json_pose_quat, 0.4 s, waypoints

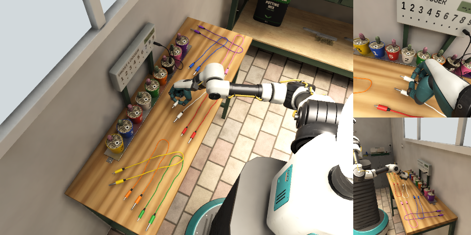R 446 -374 83, 13 41 -90, 95 -33 -1, 0, tips 17 35 106, 19 55 108, 6 45 62, -10 43 56, -22 42 50. Base. Camera 249 241 1064, 16 -48 -86, -95 -30 -1
{"arm": {"position": [0.446, -0.374, 0.083], "rotation": [0.130, -0.795, -0.566, -0.175], "gripper": 0.000, "thumb": [0.017, 0.035, 0.106], "index": [0.019, 0.055, 0.108], "middle": [0.006, 0.045, 0.062], "ring": [-0.010, 0.043, 0.056], "little": [-0.022, 0.042, 0.050]}, "base": [0.000, 0.000, 0.000]}

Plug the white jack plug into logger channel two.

{"arm": {"position": [0.448, -0.359, 0.135], "rotation": [0.090, -0.900, -0.379, -0.196], "thumb": [0.020, 0.056, 0.093], "index": [0.023, 0.035, 0.093], "ring": [-0.010, 0.042, 0.056], "little": [-0.021, 0.041, 0.052]}}
